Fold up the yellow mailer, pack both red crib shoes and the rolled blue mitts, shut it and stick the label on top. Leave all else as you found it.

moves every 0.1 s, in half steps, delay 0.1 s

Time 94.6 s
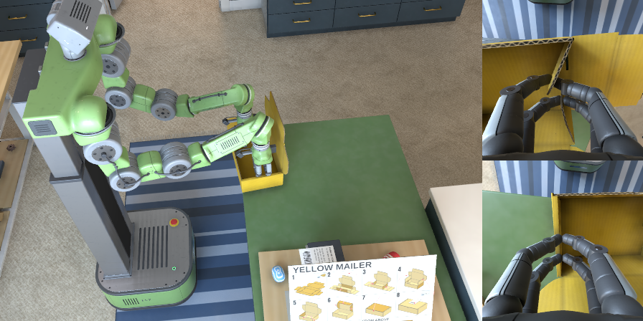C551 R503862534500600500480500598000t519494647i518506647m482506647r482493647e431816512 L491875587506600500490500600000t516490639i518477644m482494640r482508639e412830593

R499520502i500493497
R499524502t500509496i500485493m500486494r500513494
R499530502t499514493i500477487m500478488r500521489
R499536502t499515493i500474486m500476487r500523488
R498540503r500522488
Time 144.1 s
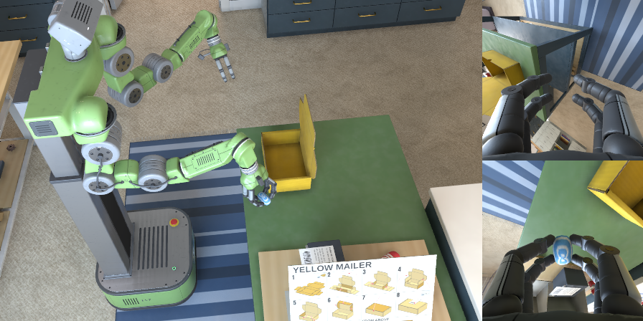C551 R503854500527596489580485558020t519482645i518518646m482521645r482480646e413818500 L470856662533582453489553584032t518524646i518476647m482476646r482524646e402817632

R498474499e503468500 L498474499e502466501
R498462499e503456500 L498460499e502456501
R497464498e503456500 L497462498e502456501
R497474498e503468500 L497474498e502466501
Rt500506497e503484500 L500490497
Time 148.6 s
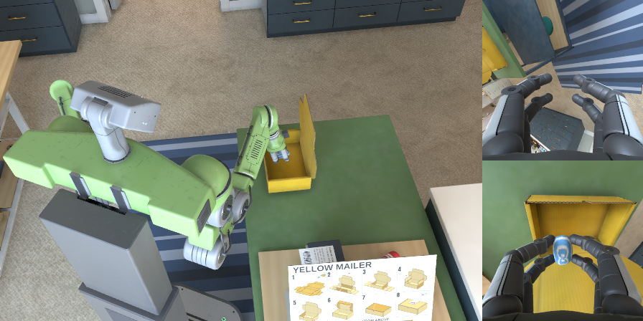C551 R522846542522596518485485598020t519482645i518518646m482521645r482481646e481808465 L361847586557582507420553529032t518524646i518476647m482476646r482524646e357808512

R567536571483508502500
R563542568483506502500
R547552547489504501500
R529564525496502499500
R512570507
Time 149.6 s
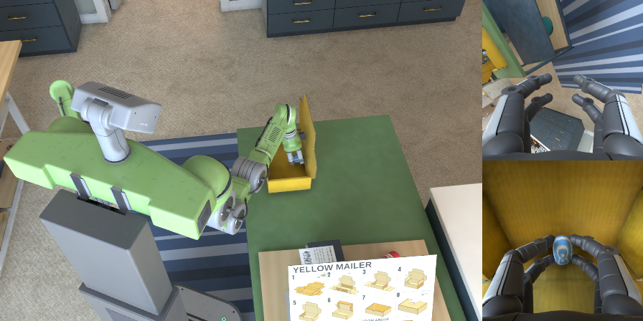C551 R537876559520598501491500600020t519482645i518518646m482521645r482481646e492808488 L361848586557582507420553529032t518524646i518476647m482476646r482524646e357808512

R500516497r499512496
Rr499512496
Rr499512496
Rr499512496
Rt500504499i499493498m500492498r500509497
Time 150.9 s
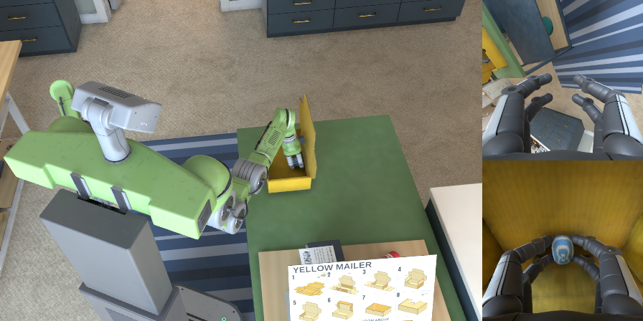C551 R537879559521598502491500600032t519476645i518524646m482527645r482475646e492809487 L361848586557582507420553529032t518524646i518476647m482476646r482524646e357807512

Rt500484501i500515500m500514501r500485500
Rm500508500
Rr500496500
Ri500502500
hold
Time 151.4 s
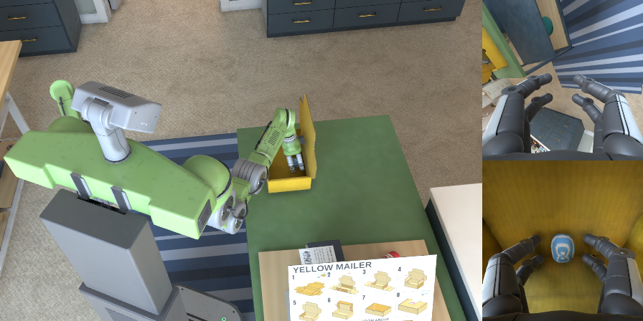C551 R537879559521598502491500600067t519458646i518541646m482542646r482458646e492809487 L361848586557582507420553529032t518524646i518476647m482476646r482524646e357807512

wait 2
R501500498
hold
R500496497
R501472496
R501444498
R501428498
R499426494
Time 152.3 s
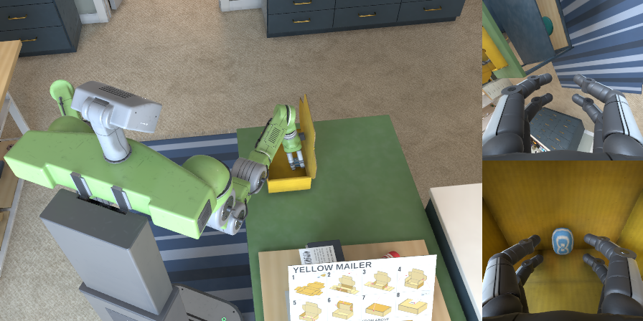C551 R537870559521598502491499600067t519458646i518541646m482542646r482458646e492806487 L361848586557582507420553529032t518524646i518476647m482476646r482524646e357807512

R500424487497498500500
R500428474493494499500
R499450446484484498500
R497474416474476497500
R495492399468472498500
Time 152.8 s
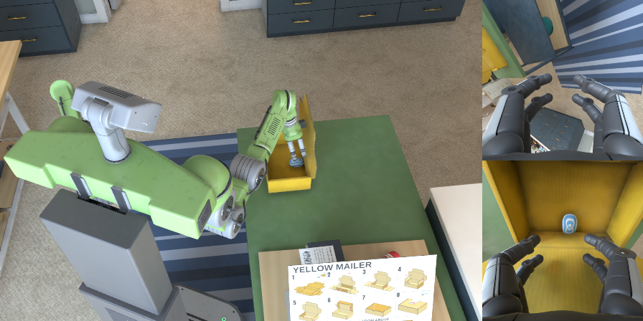C551 R537853550522597497482507598068t519458646i518542646m482542646r482458646e490801481 L361848586557582507420553529032t518524646i518476647m482476646r482524646e357807512

R498500393468470498500e484514456
R502504394469470501500e484516452
R508506394469470504500e488512454
R516506396471470505500e492512453
R530508398475472506500e496514453
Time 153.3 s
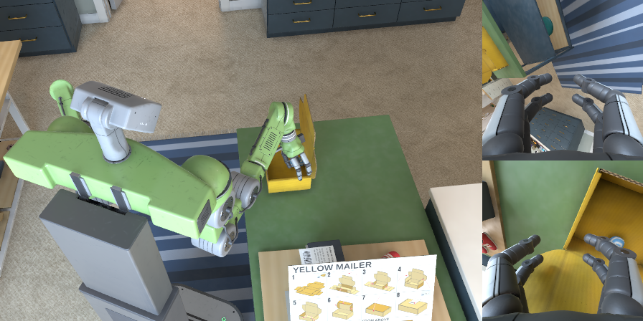C551 R536852525526594479459530586068t519458646i518542646m482542646r482458646e486805470 L361847586557582507420553529032t518524646i518476647m482476646r482524646e357807512

R544508402480474509500e504516460 Le500494503
R556508407486476512500
R567506415490478513500
R575506422494478513500
R578508427498480512500
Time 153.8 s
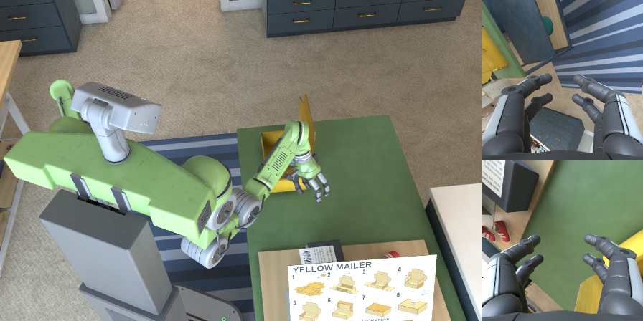C551 R549853500524593471436537568068t519458646i518542646m482542646r482458646e487811458 L361847586557582507420553529032t518524646i518476647m482476646r482524646e357807512

R580508428500480513500
R582506429500480513500
R580506431501480511500
R580506431503482510500
R582504429504484511500
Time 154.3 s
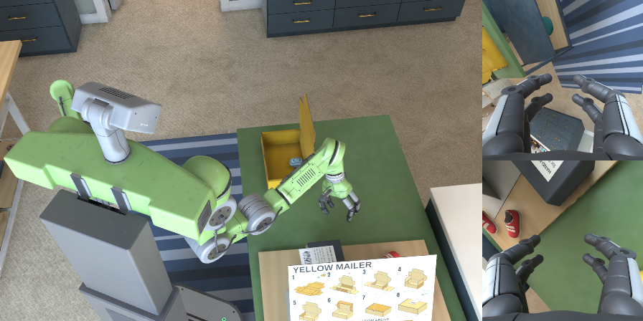C551 R573854479516596476419527552068t519458646i518542646m482542646r482458646e501813453 L361847586557582507420553529032t518524646i518476647m482476646r482524646e357807512

R580504428507490511500
R580504428509498507500
R577502426516514505500
R574500423521532506500
R568498421525552507500
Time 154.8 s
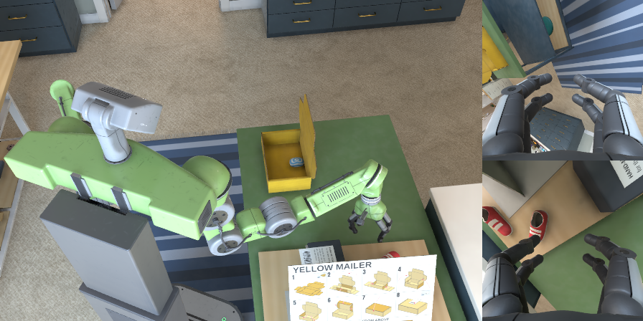C551 R594855459507599486418514556068t519458646i518542646m482542646r482458646e519807446 L361847586557582507420553529032t518524646i518476647m482476646r482524646e357807512

R558494426528562507500
R534496453519544505500
hold
hold
hold
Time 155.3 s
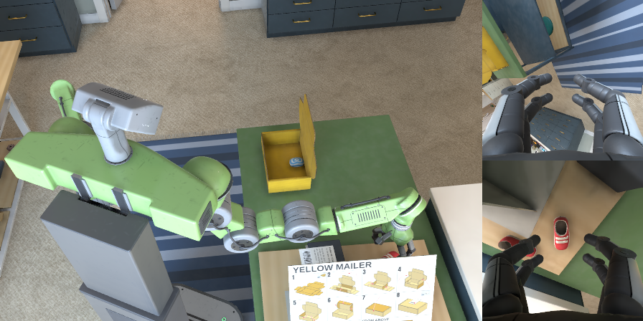C551 R604854447499600501441499581068t519458646i518542646m482542646r482458646e528800439 L361847586557582507420553529032t518524646i518476647m482476646r482524646e357807512

hold
hold
hold
hold
hold
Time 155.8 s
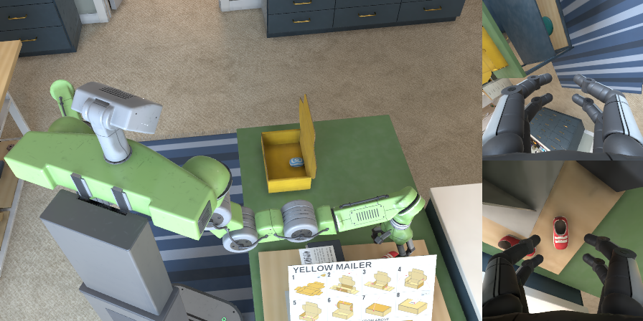C551 R604854447500600500441500581068t519458646i518542646m482542646r482458646e528800439 L361847586557582507420553529032t518524646i518476647m482476646r482524646e357807512

R497500500
hold
hold
R506538499
R512576502
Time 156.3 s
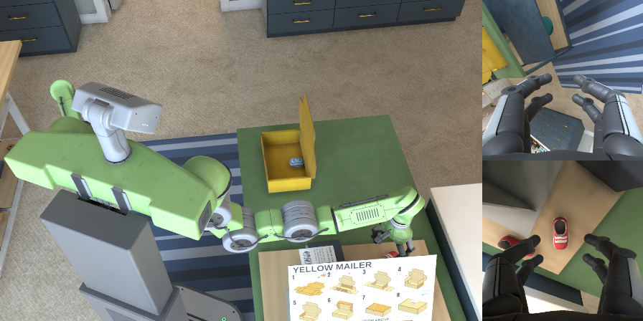C551 R604857448499600500441500581068t519458646i518542646m482542646r482458646e528801439 L361847586557582507420553529032t518524646i518476647m482476646r482524646e357807512

R510586500
R506578499500500497500
R501566498
R498550499
R498528499
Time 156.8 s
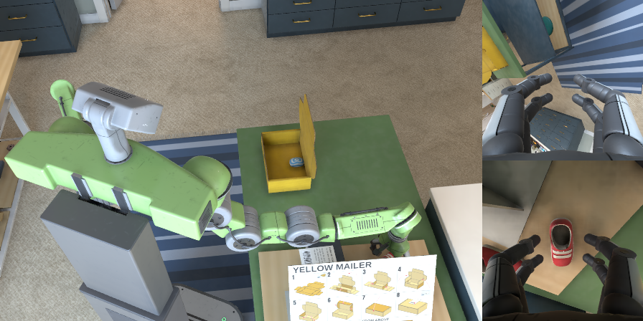C551 R606876448500600500441500581068t519458646i518542646m482542646r482458646e529809440 L361847586557582507420553529032t518524646i518476647m482476646r482524646e357807512

hold
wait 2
Rt500505500i500495500m500495500r500505500
hold
Rt500505500i500495500m500495500r500505500
Rt500505500i500495500m500495500r500505500
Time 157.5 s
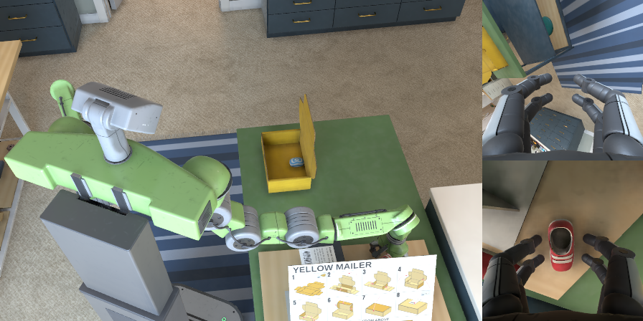C551 R606877448500600500441500581060t519462647i518538646m482538646r482462646e529809440 L361847586557582507420553529032t518524646i518476647m482476646r482524646e357807512

Rt500505500i500495500m500495500r500505500
Rt500505500i500495500m500495500r500505500
Rt500505500i500495500m500495500r500505500
Rt500505500i500495500m500495500r500505500
Rt500505500i500495500m500495500r500505500
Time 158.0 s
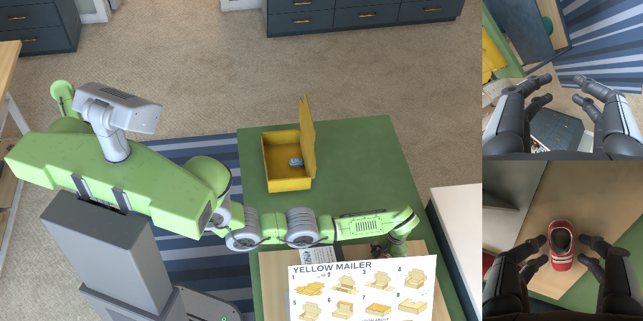C551 R606877448500600500441500581046t519470647i518531647m482532646r482469646e529809440 L361847586557582507420553529032t518524646i518476647m482476646r482524646e357807512

Rt500505500i500495500m500495500r500505500
Rt500505500i500495500m500495500r500505500
Rt500505500i500495500m500495500r500505500
Rt500505500i500495500m500495500r500505500
Rt500502499i500497499m500497499r500503499
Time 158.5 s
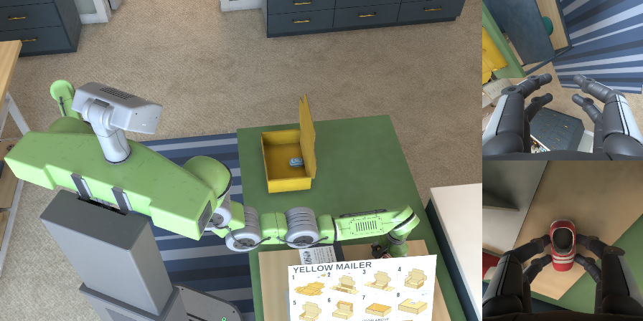C551 R606877448500600500441500581033t519476647i518525647m482526647r482475647e529809440 L361847586557582507420553529032t518524646i518476647m482476646r482524646e357807512

Rt500506498i500491498m500491498r500508498
Rt500510496i500485495m500485495r500514495
R500494500i500485495m500485495r500515495
R500480500
R498460499r500514496
R498438499
R498422499
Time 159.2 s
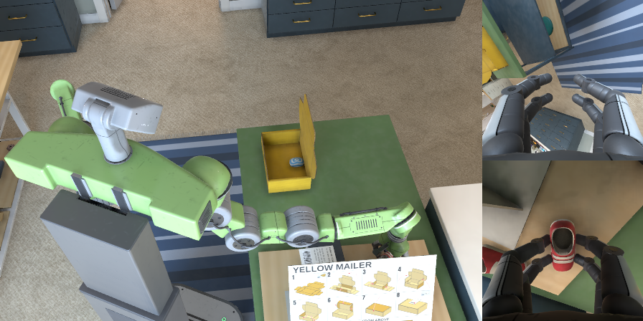C551 R606871448500600500441500581031t519477646i518524646m482525646r482476646e529806440 L361847586557582507420553529032t518524646i518476647m482476646r482524646e357807512

R498420499e503464500
R498440499e504470501
R498472499e506482502
R498496499e504490501
Re503494500
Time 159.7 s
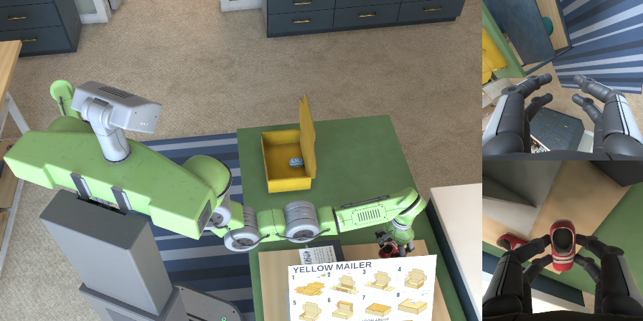C551 R606856448501600500441500581031t519477646i518524646m482525646r482476646e529801440 L361847586557582507420553529032t518524646i518476647m482476646r482524646e357807512

hold
R482498516494500501500
R454490548486502502500
R434486570479502501500
R429484577476502501500
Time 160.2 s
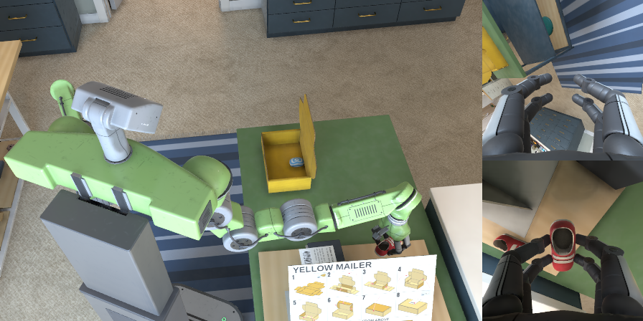C551 R601855453500600495442504581031t519477646i518524646m482525646r482476646e526802443 L361847586557582507420553529032t518524646i518476647m482476646r482524646e357807512

R426486574477502500500
R424488573478500498500
R423492569482496494500
R419494566483494489500
R415496563486492486500
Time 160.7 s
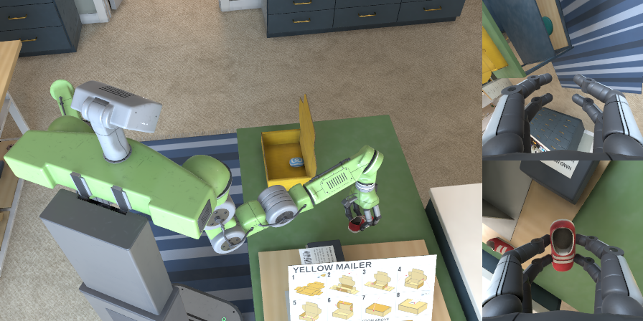C551 R579851474504596473442524578031t519477646i518524646m482525646r482476646e507803456 L361847586557582507420553529032t518524646i518476647m482476646r482524646e357807512

R414498560486490482500e429520515 Le500492503
R413502558486488479500
R411504557487488477500
R411504557487488477500
R412506556489488478500
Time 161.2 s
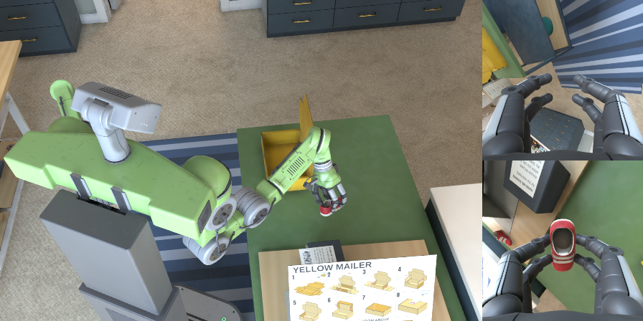C551 R559850489524590464441543568031t519477646i518524646m482525646r482476646e491809457 L361848586557582507420553529032t518524646i518476647m482476646r482524646e357807512

R419506561495494481500
R424506567501500486500
R433506575511508493500
R444506581520516498500
R456506585529524505500
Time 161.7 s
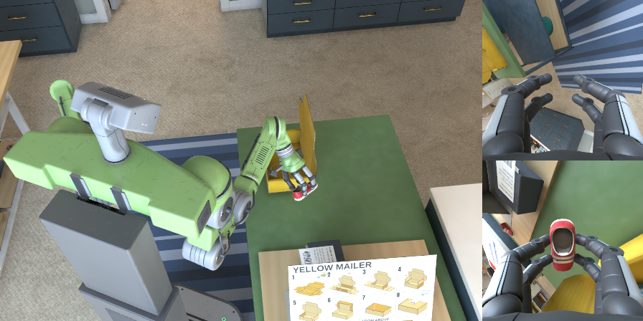C551 R537851507539584462447554565031t519477646i518524646m482525646r482476646e480808461 L361848586557582507420553529032t518524646i518476647m482476646r482524646e357807512

R466506588538532513500
R474504587542540521500
R483504586543544526500
R486504586542546528500
R489506585539546531500
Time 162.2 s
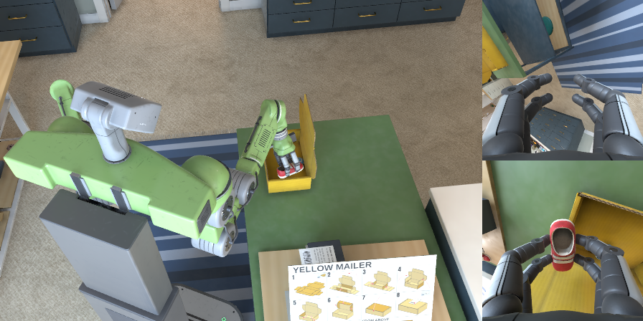C551 R527852532519596482469523592031t519477646i518524646m482525646r482476646e485801473 L361848586557582507420553529032t518524646i518476647m482476646r482524646e357807512

R492504565530536526500
R499502530517518514500
hold
R501500496
hold
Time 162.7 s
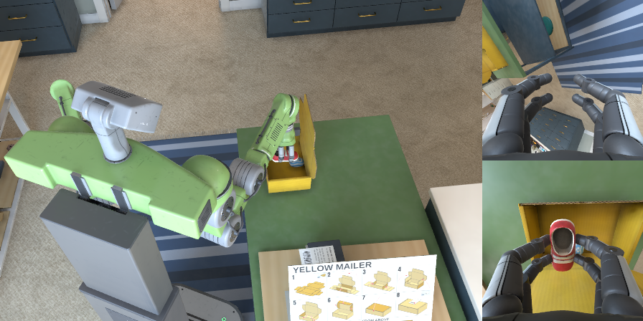C551 R525853546500600500491500600031t519477646i518524646m482525646r482476646e490798477 L361848586557582507420553529032t518524646i518476647m482476646r482524646e357807512

R501520498
R502552497e502502504 Le499504504
R504572495
R502574497
R502570497
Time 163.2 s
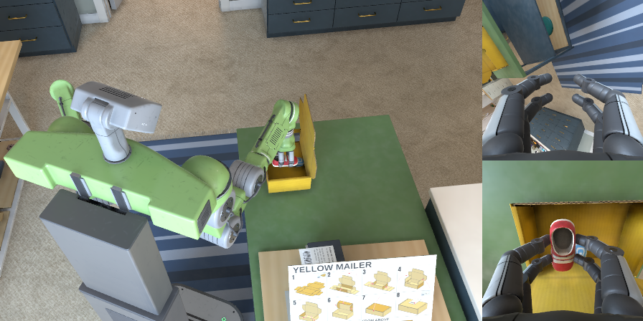C551 R525862546500600500491500600031t519477646i518524646m482525646r482476646e490800477 L361848586557582507420553529032t518524646i518476647m482476646r482524646e357808512

R501566496
R500556497
R500540497
R501522498
R501510498
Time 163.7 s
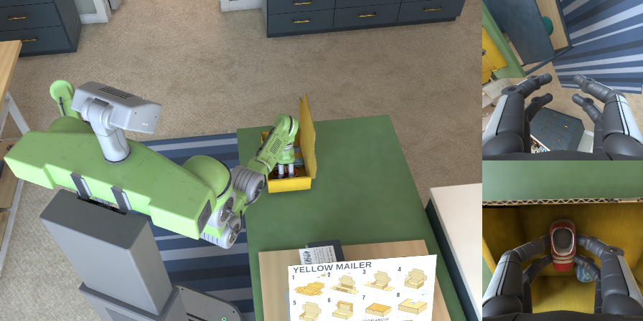C551 R525878546500600500491500600031t519477646i518524646m482525646r482476646e490807478 L361848586557582507420553529032t518524646i518476647m482476646r482524646e357808512

hold
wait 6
Rt500505499i500493498m500493498r500507498
R502500497t500501500i500499500m500499500r500501500
Rt500499500i500501500m500501500r500499500e503500502
Rt500498500i500501500m500501500r500498500
